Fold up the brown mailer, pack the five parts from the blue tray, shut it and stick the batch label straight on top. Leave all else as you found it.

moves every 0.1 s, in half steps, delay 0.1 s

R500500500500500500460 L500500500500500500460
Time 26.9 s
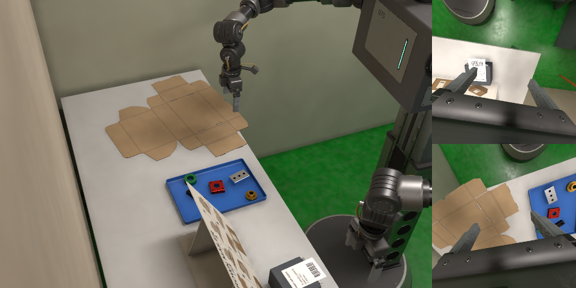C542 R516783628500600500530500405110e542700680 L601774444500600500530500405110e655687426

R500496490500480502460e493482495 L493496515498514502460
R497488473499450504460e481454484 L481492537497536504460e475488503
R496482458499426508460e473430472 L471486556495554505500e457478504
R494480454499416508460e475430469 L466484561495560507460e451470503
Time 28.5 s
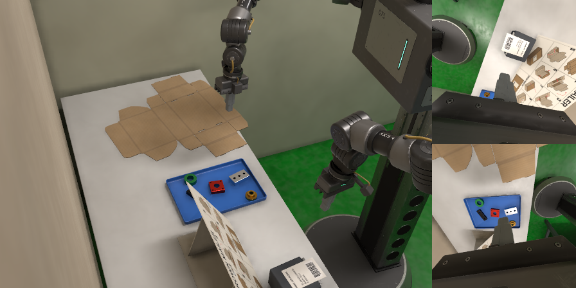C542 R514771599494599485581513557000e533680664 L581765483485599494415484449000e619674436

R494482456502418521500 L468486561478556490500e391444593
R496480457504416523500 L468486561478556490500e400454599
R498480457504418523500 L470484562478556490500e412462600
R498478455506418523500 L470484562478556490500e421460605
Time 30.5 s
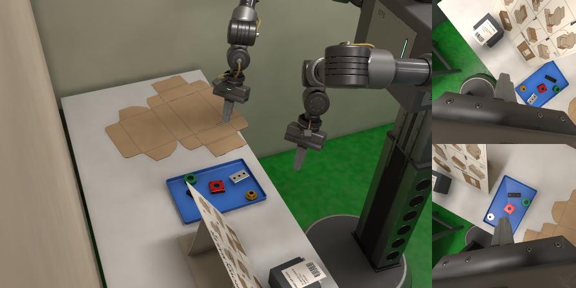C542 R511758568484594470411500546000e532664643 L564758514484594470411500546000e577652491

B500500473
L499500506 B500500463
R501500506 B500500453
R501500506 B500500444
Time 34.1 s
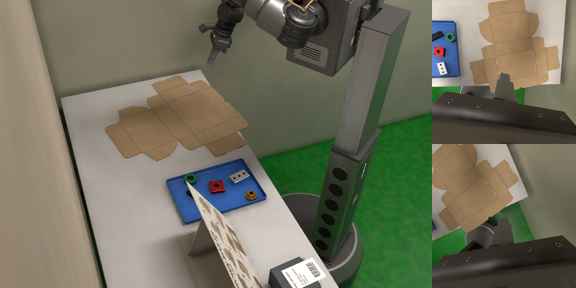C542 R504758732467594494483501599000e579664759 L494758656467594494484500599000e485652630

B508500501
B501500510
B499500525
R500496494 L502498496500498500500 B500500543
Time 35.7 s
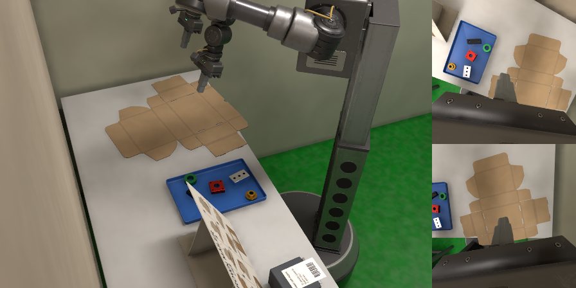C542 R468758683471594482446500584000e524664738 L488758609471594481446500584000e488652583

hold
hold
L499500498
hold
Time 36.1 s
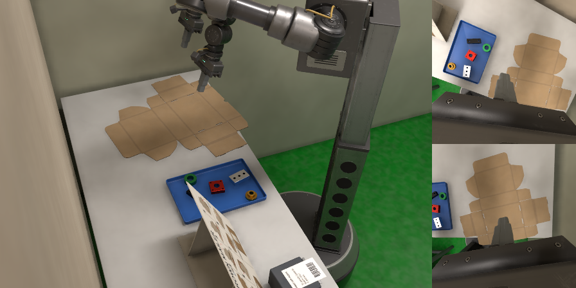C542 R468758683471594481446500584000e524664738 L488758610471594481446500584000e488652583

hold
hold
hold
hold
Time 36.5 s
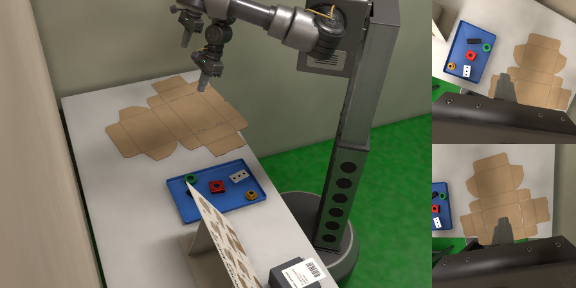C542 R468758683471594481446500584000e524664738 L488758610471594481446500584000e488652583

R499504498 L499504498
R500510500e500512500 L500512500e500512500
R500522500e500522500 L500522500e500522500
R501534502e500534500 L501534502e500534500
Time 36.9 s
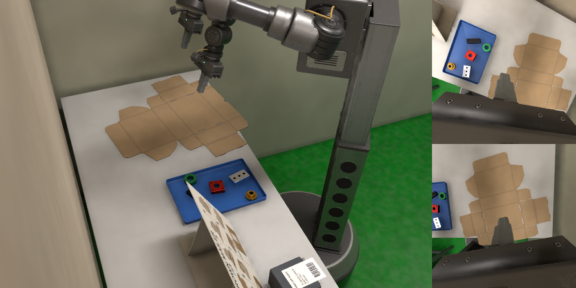C542 R468759683471594481446500584000e524664738 L488759610471594481446500584000e487653583

R500544500e500542500 L500542500e500542500
R500554500e500552500 L500554500e498554501
R500556500e500554500 L499556498e498556501
R500554500e500552500 L500554500e498554501
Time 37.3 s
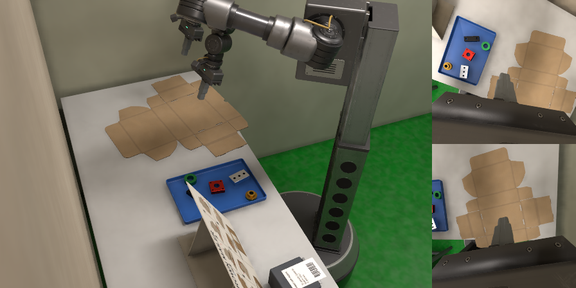C542 R468768683471594481446500584000e524672738 L488768610471594481446500584000e487661583

R500550500e500550500 L500550500e500550500
R500548500e500550500 L500548500e500548500
R500546500e500548500 L500546500e500546500
R500544500e500546500 L500544500e500544500
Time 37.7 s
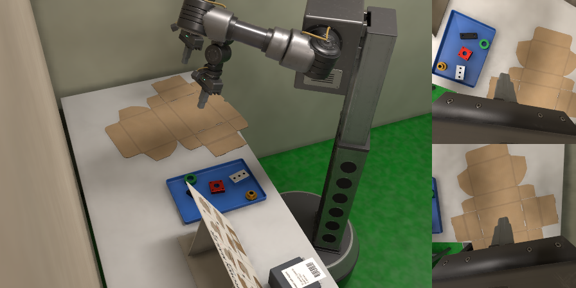C542 R468778683471594481446500584000e524682738 L488778610471594481446500584000e487671583

R502542499e500544500 L502544499e500544500
R502542499e500542500 L502542499e500542500
R500542500e500542500 L500542500e500542500
R500542500e500542500 L500542500e500542500
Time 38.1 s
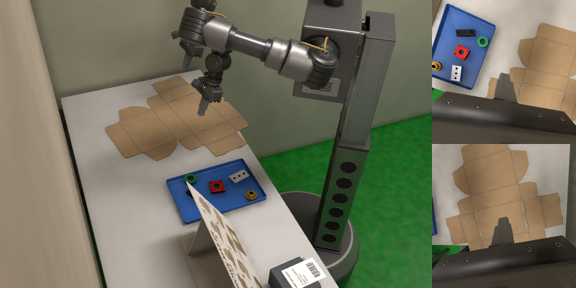C542 R468786683471594481446500584000e524691738 L488786610471594481446500584000e487679583

R500542500e500542500 L500542500e500542500
R500542500e500542500 L500542500e500542500
R500540500e500542500 L500540500e500542500
R500540500e500540500 L500540500e500540500
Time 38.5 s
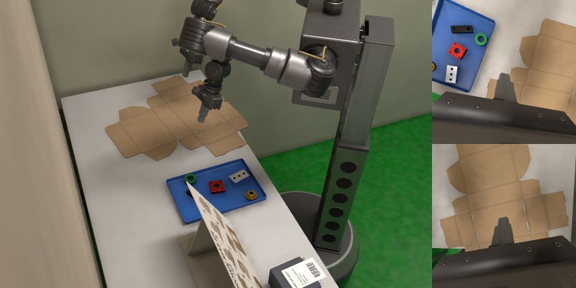C542 R468794683471594481446500584000e524699738 L488794610471594481446500584000e487687583

R500542500e500542500 L502542499e500542500
R500542500e500542500 L500542500e500542500
R502542499e500542500 L500542500e500542500
R500538500e500540500 L500540500e500540500
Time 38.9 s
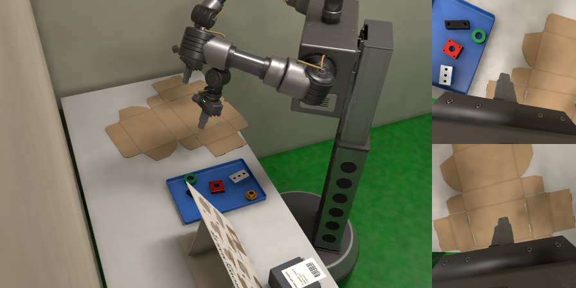C542 R468802683471594481446500584000e524707738 L488802610471594481446500584000e487695583

R500540500e500540500 L502540499e500540500
R500538500e500540500 L502540499e500540500
R502540499e500540500 L500540500e500540500
R500536500e500538500 L500536500e501538497
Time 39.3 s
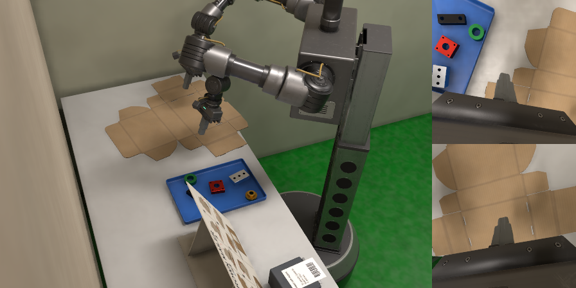C542 R468809683471594481446500584000e524714738 L488810610471594481446500584000e487703583

R500528500e503532501 L500528500e503530497
R500516500 L500516500
hold
hold
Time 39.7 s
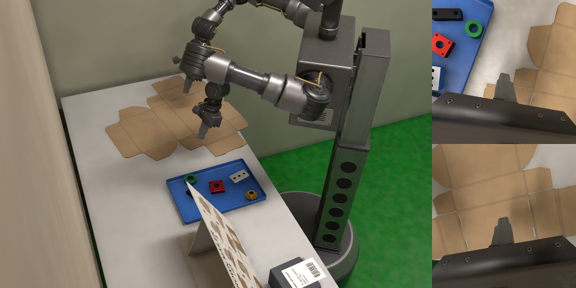C542 R468814683471594481446500584000e524720738 L488814610471594481446500584000e488709583

hold
hold
hold
R463504528498500505500 L504530528498498494500
R424506554497500510500 L504562554496496489500
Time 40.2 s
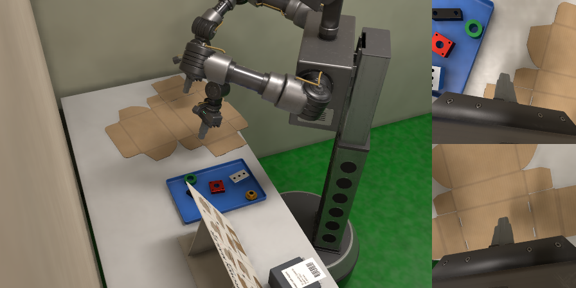C542 R468814683471594481446500584000e524720738 L488814610471594481446500584000e488709583

R396510579496502514500 L493596547496498489500
R394510579496502514500 L480604515
R396510579496502514500 L480578492
R397510570496502514500 L492536490
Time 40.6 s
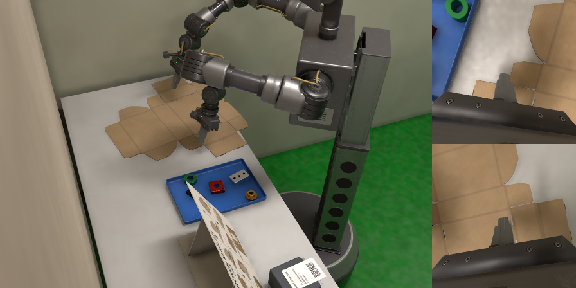C542 R452816695465591479447499585000e524725739 L487829617477595479445506583000e487722590

R400524565496502514500
R406546558496502514500
R423580533
R445600506 L498502501
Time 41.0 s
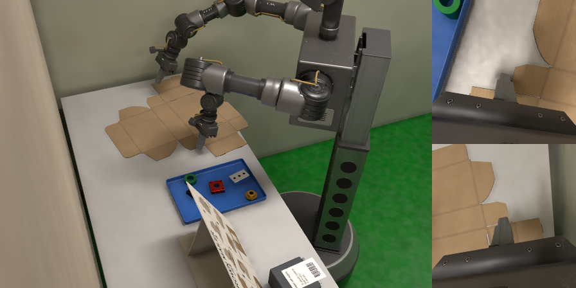C542 R433820708457588477448497585000e520734733 L486834616477595479445505583000e486726589

R471584489 L499510498
R488550491 L499518498
R499528498 L502522499
R503524501 L503522501
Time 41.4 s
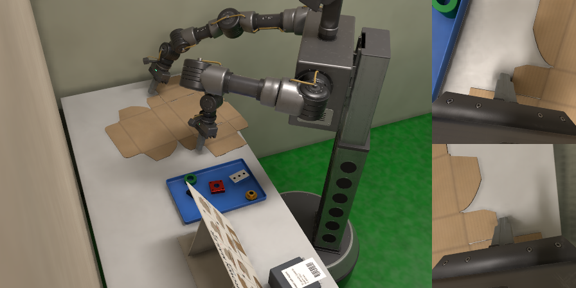C542 R426835708456587477448496585000e517750718 L485835616477595479445505583000e486727590

R500518500 L501514502e503506508
R500514500500500500500 L501514502
L501514502499500498500
hold
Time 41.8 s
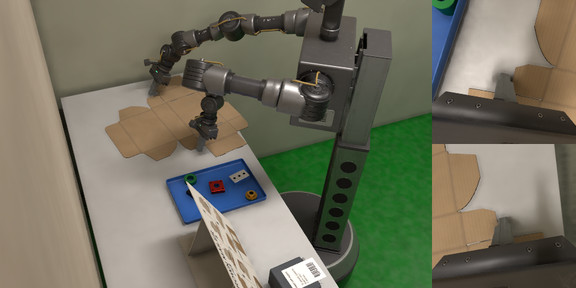C542 R426836708455586477448495585000e517753718 L486836616476595479445504583000e487728591

hold
R502512495 L498512505
R505510490 L493508511
R507506485 L491504516
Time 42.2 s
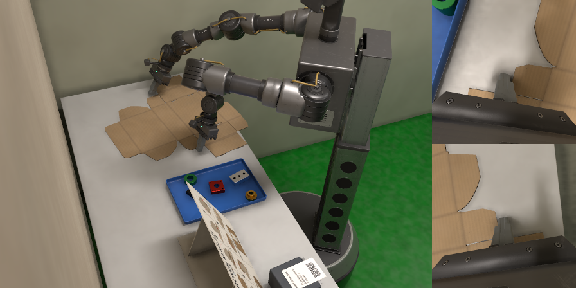C542 R426836708454586477448495585000e517752719 L486836616476595479445505583000e487728591

R510500482 L488500519
R510488480 L487488517
R507474485 L491474512
R508464480 L491462512
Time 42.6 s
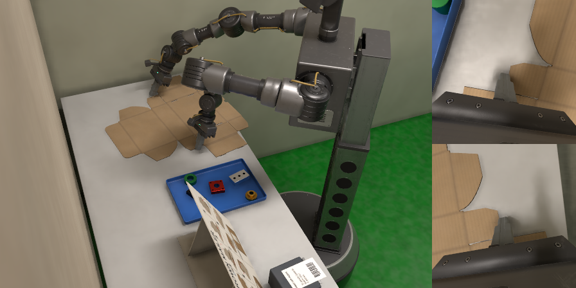C542 R427836707454586478449495586000e518750722 L484836618477595478445506583000e487728592

R514464478 L488462515
R517478488499504496500 L478474510503506501500
R522494501500512494500 L465488504503514501500
R528506514502520489500 L450498496503522501500e490500465
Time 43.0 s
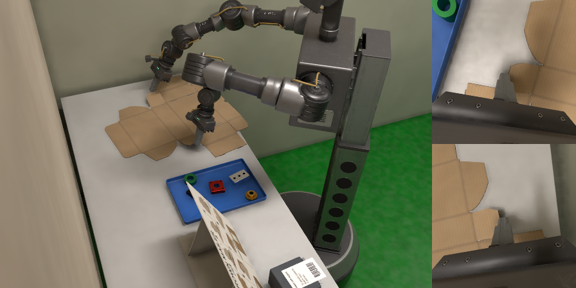C542 R428829706454586479450494586000e518743726 L483830619477595478446507584000e487723592

R535506522504526486500 L437502495503528503500e487512456
R542506523503530484500 L428502495505532502500e485516446
R546506522503532484500 L427502498505534502500e487518443
R550508521500534483500 L427500502504536501500e490514453
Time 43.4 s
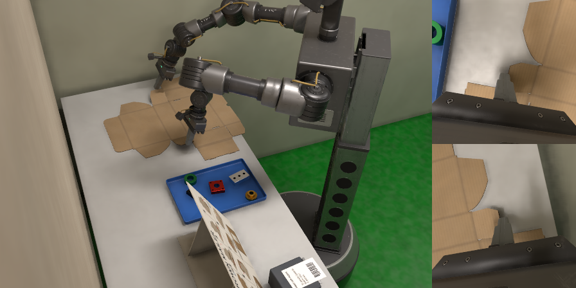C542 R433829711457589490464493593000e519740730 L473830617474595482460507591000e485724584

R551506518500534483500 L427500509503536501500e493510462
R555506517500534483500 L428500512503536503500e495512472
R553506513498530484500 L436500516503534503500e495516474
R537506504498520488500 L456500513505524502500e496514476
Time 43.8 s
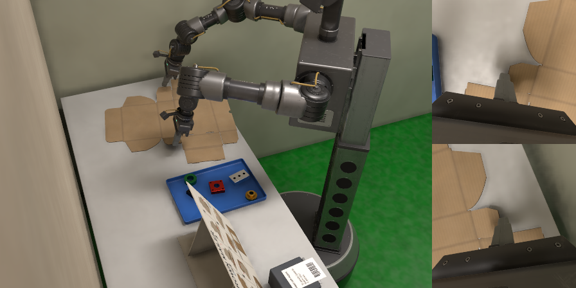C542 R442829717464593501486494599000e521738733 L460830616471595488482507598000e484726577

L479500512
R505502490
hold
hold
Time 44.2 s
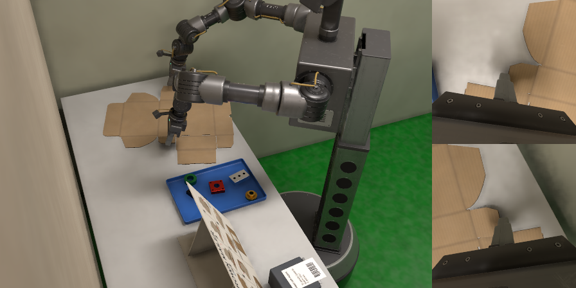C542 R447829719468595504495494600000e522737735 L454829617470595492492506599000e483728574

R500502489497500499500
R501496485 L500496513
R502478474 L500476523
R503460459 L499460540
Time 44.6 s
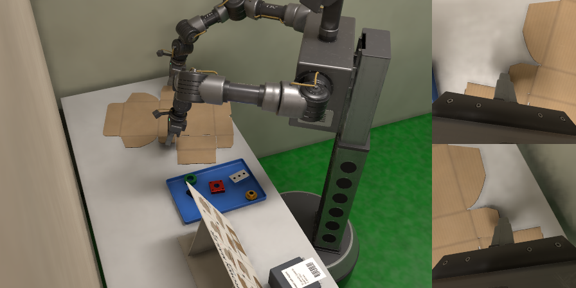C542 R447829718468595505495493600000e521737734 L454829617469595492492506599000e483728574

R505460437 L496456563
R506474421496498499500 L496470580
R506494413490496497500 L495490589508504499500
R505512418483494495500 L494508580515506499500
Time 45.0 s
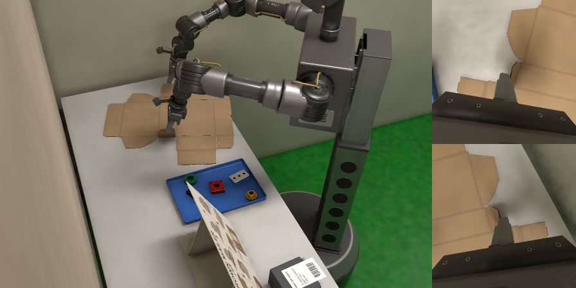C542 R449820708468595504495494600000e520732733 L454821628469595493492505600000e485723581

R501506436475494496500 L492504562526508502500
R504502444468490499500 L497502552533510503500
R506504451464488500500 L501504546537512502500
R504512456461488499500 L499514547537512502500
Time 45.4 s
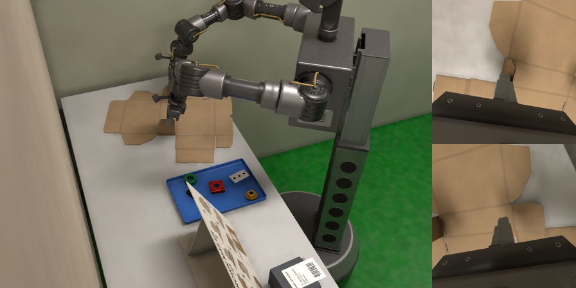C542 R449822696470595487490511599000e520734731 L452822639468594510497489599000e485726582

R503524459461488497500 L497524546539512501500
R501534461465488497500 L496534542537512502500
R503546461472490499500 L498546537530510502500e498554471
R503550465479494501500 L499550532522506501500e501552491
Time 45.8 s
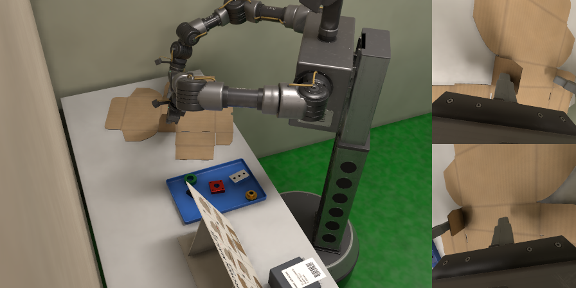C542 R449827688474589463483533593000e522742735 L452827648469589534505466594000e483733572

R502540476487496500500 L500542523
R500526489 L500528513504502501500
R499514496 L499516504
R503504501 L501504497
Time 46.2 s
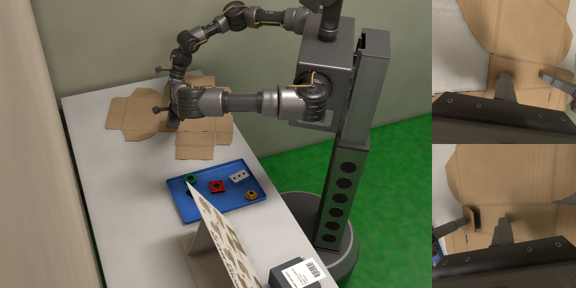C542 R450834684475586456481540589000e522749733 L452834652470586540507460591000e483741571

R501472515504502501500 L501474485496498499500
R499444528511504500500 L503448471489496500500
R495438535522508501500 L503440465478492499500
R498454537530510502500 L504454463470490498500
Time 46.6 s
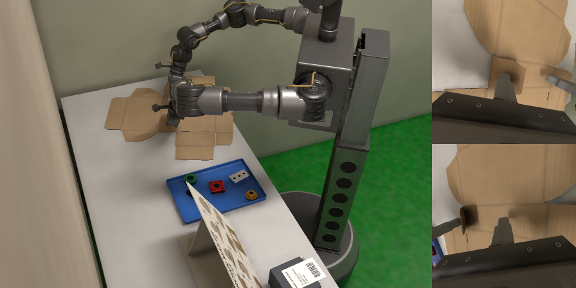C542 R449828687474588460482536591000e523746735 L452828648469588537506463593000e483738570

R499470539535512503500 L503468461465488497500
R498480543537512502500 L502478457463488498500
R497486546536512500500 L501486455463488498500
R497492546534510501500 L502488451463488498500
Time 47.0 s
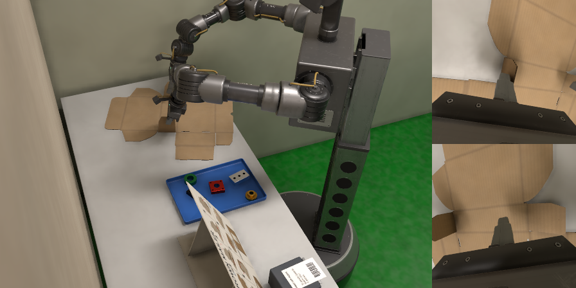C542 R449823695470594482489515598000e521737734 L453823641468594515499484599000e484728577

R497494552532510501500 L502494446467490497500
R506498559525508500500 L513496440473492497500
R533500569517504494500e513480525 L539500436485496493500e498482482
R562504569507502489500e527482552 L569502438494498489500e496486476
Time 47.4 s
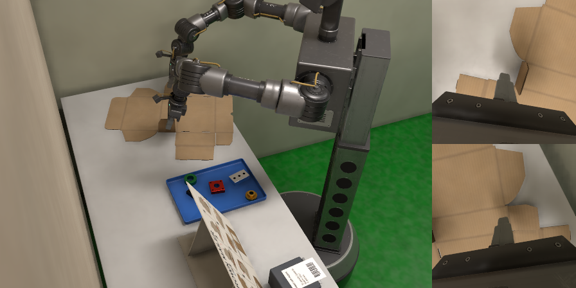C542 R449822705470595502495497600000e520733731 L454822631470595495493503600000e485725584

R589506560504500486500 L593506451499498485500e494490458
R599508548501500485500 L606508465501500485500
R604510538501500485500 L610510474500500483500
R604512536500500483500 L608512477500500483500
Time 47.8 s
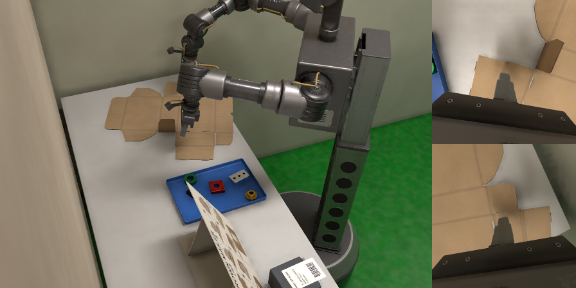C542 R465823716478597504494494600000e526730742 L472823622478597494493505600000e484723576

R603512534500500483500 L607510478500500483500
R606512535500500483500 L611510478501500485500
R607512534500500483500 L611512478501500485500e499512498
R604518531499500485500 L607520479501500485500
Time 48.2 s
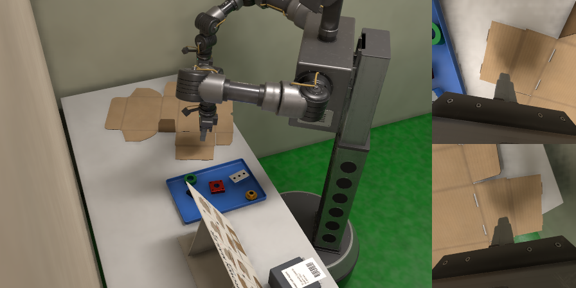C542 R485825722488599505494494600000e534730753 L492825618488599494493505600000e484725573

R596538526500500489500 L599536487500500487500
R578548517500500494500e532522531 L584546492499500492500
R548538509 L550536497
L519516500
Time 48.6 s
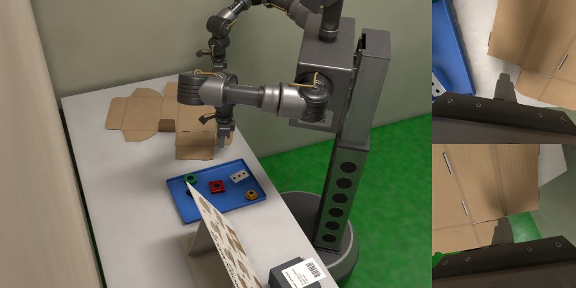C542 R502832727494600505494495600000e542733761 L509831615495600494493505600000e484731576

hold
hold
R512502504499502498500 L499506504500502500500
R523508511499504498500 L498512513500504500500
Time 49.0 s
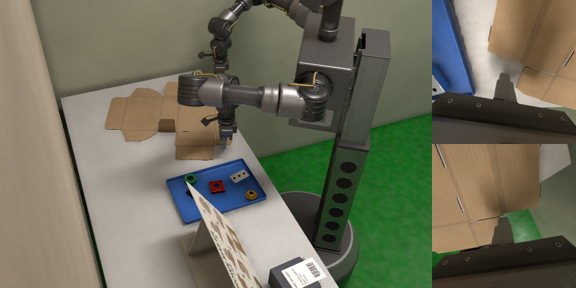C542 R503833727494600505494495600000e543733762 L510832615495600494493505600000e484733577

R528512514500506500500 L498518518500506500500
R524516513500506500500 L496518518500506500500
R515522507500506500500 L495518517500506500500
R508528504 L497516516
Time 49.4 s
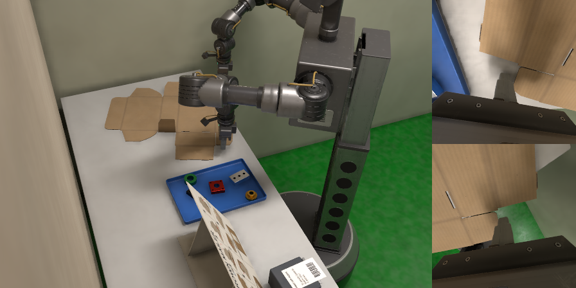C542 R508835730495600505497495600000e546735765 L510835619495600494497505600000e484735579

R502520495500504500500 L499512515502504499500
R502510489 L499506515
R499500485 L500502517
R500498487 L500500517
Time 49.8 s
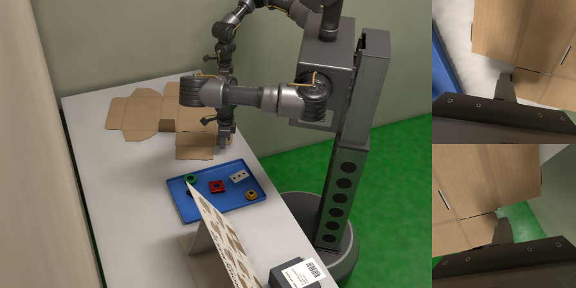C542 R508838728495600505499495600000e545737764 L509837621495600495499505600000e484737581

R499488490 L499490515
R500476489 L499476515
R499466484 L500466517
R500460477 L502460523
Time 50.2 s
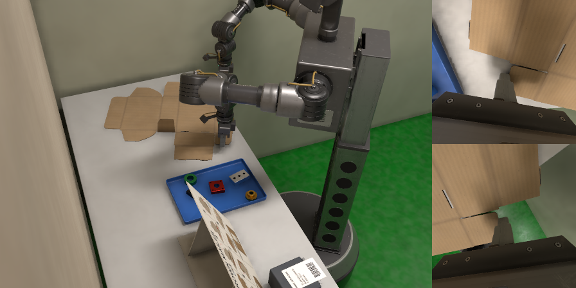C542 R508836728495600506500494600000e545736764 L509835622495600494499506600000e485736583

R499444460 L501444538
R499432443 L501432557
R500446415e458464459 L500444585
R500478403 L500474602506500500500e522478569
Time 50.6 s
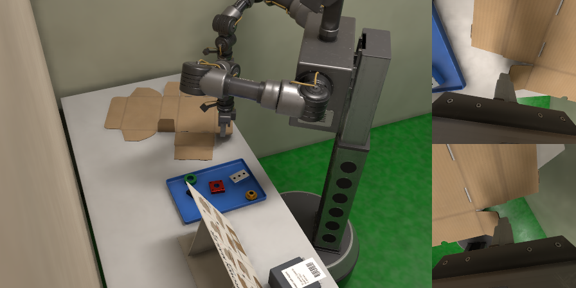C542 R508824721494600507500493600000e543730762 L509823628495600493499507600000e485728586

R501498411485498499500 L499498596516500498500
R495492432472498499500 L496498573528500501500
R500492445461498499500 L499502558539500501500
R503502442458498500500 L503506552543502502500
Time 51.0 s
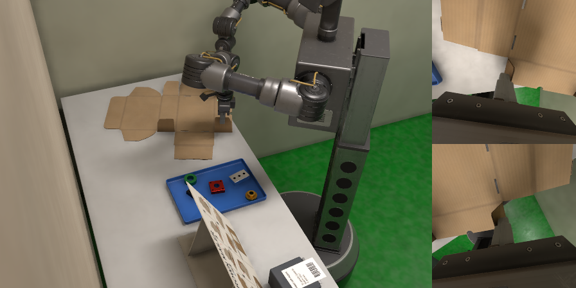C542 R508822706495600495499505600000e537728757 L509822645495600505499495600000e488726594

R502518444456498501500 L503520550545502501500
R499532449456498501500 L499532551544502499500
R499548456460498499500 L498548547538502499500
R501558460468498500500 L497556541530502500500
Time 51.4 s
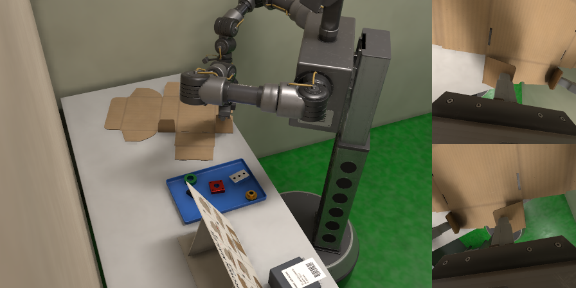C542 R508826696496595468498532595000e544736763 L509826654495595532500468595000e485735584

R501548472 L500548525519502500500
R501530485492500501500 L500532513
R500516494498500501500 L501518504
R502508499 L502508499
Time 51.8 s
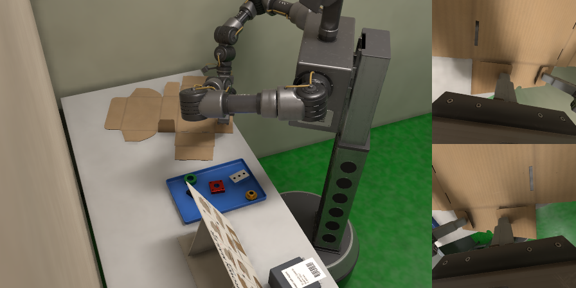C542 R508834691496590458497542591000e547746764 L509834659496590542501458591000e485748578

R501482510504500501500 L500482489496500501500e498474505
R502454523510500499500 L502454476489500500500e493438509
R499440534521500499500 L501442466478498499500e497420527
R502448537532502500500 L501450461468498500500e504418547
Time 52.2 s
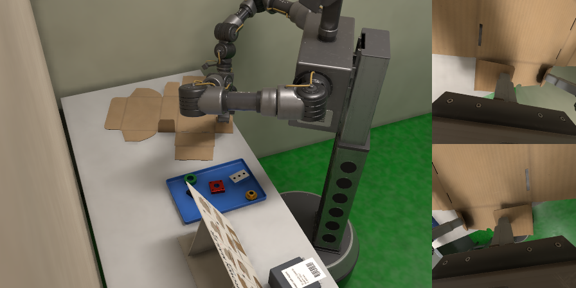C542 R508829694496592461497539592000e547743765 L509829656495592539501461592000e484744579

R501466540538502499500e468440475 L503466459462498501500
R501476544538502499500 L499474456460498499500
R498484547540502499500 L499482454460498499500
R500490549538502499500 L500490451462498501500
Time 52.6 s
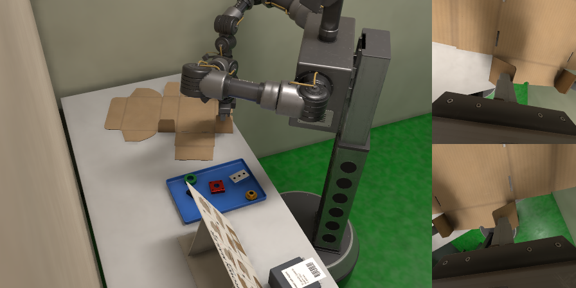C542 R508823702495598483498517599000e542732762 L509823649495598517500483599000e486730587

R499500551534502501500 L500496447466498501500
R494506557528500501500 L495500444472498499500
R473492567517500507500 L476490455483498500500
R444472570508500512500 L453476470e498458477
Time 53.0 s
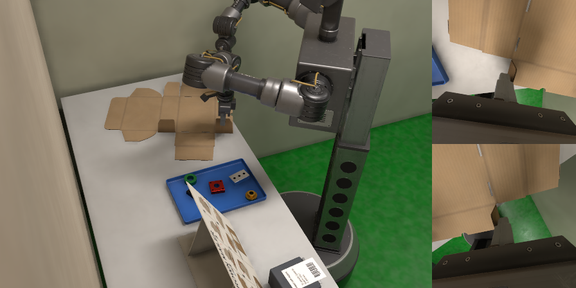C542 R508823712495600504499496600000e538728757 L509822639495600497499503600000e488725593

R414472562502500516500 L437462478e500440470
R395486545500500517500 L437462484500498500540e500446468
R384500532500500517500 L444478503503478497540
R378506528502500516500 L454496525508458493540
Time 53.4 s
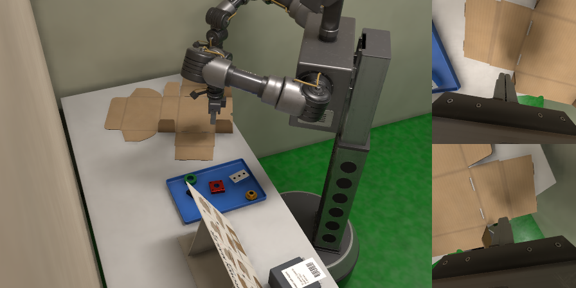C542 R491818723485599505500495600000e540726760 L498815635495600495497505600008e487717588

R378508526502500516500e467510467 L459508542510444492540
R378508528500500517500e467512465 L463508547510442492540
R380506527500500517500e465514461 L465508546510440492536
R388506524499500515500 L465506546513440493500
